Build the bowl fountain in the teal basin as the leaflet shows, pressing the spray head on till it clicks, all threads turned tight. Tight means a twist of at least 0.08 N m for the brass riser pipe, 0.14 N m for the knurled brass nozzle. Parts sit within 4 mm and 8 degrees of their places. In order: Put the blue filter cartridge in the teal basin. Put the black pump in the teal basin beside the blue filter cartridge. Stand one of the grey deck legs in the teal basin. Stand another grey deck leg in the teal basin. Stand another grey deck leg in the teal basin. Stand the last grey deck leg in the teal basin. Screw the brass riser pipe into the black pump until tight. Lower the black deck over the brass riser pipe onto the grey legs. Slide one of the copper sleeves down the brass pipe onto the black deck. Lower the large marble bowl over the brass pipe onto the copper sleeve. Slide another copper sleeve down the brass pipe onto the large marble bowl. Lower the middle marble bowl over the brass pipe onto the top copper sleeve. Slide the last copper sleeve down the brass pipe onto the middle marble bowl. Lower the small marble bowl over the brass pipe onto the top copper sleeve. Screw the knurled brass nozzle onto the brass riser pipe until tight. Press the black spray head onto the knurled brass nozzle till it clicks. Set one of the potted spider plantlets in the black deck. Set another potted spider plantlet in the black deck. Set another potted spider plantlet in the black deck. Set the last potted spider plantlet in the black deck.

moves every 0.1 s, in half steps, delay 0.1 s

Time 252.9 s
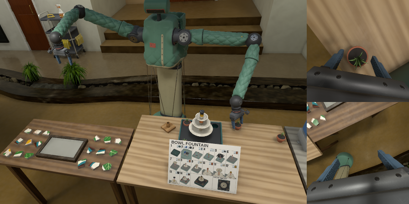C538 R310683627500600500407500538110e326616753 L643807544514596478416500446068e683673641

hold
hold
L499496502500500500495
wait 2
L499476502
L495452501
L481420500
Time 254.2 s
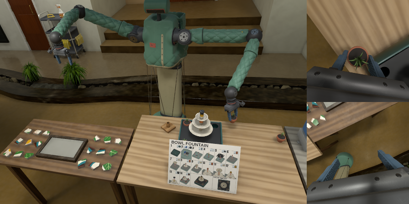C538 R310683628500600500407500538110e326616753 L627783542514596478416500446056e684665643

L388482485
L399496487
L413508490
L430516493
L455528497
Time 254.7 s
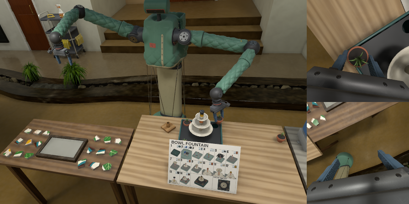C538 R310683627500600500407500538110e326616753 L601781538514597478416500446056e680684634

L479536499
L495540501
L501538503
L501532503
L499526502
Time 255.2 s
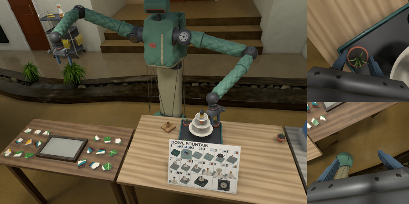C538 R310683627500600500407500538110e326616753 L596791537514597478416500446056e676694630

L501518503
L501512503
L501504503
hold
hold
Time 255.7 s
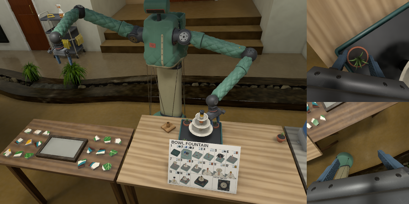C538 R310683627500600500407500538110e326616753 L596796537514597478416500446056e676697630

hold
hold
hold
L502498501
hold
hold
hold
L501496503500500500511
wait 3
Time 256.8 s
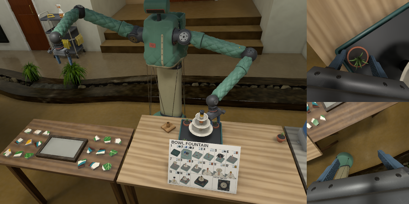C538 R310683627500600500407500538110e326616753 L597796537514597478416500446067e676697630

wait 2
L497476505
L496454511
L498432515
L510422515502500501513
L546426501503500502500
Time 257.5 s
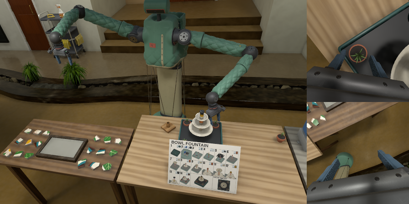C538 R310683627500600500407500538110e326616753 L596788539514597478416500446067e677693631

L585442485505500503500
L616460473505500503500
L628480469507500504500
L629496467507500504500
L625504465506500506500
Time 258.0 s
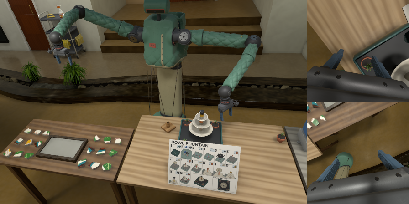C538 R310683627500600500407500538110e326616753 L618775534512598482416501446080e682674639

L628508464506500506500
L630512465509500505500
L627516466509500505500
L624520466507500504500
L626524468507500504500
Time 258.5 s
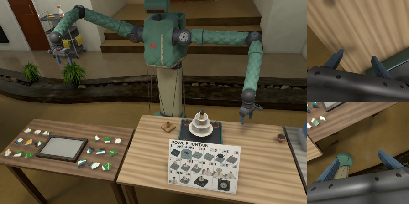C538 R310683627500600500407500538110e326616753 L651778524506599489416500446080e683671640

L623526465507500504500
L620526466507500504500
L619530468508500502500
L619532468506500501500e468588456
L613534469503500502500e461592444
